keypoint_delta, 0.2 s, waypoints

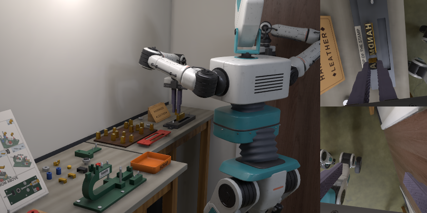R 528 392 2221, 0 100 0, 82 0 57, 128. L 97 559 2174, 0 100 0, 89 0 -46, 14. Base. Camera 632, 1 24 97, 100 -2 0

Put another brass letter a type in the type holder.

R500500500 L500514499488500506512500494 B500500500
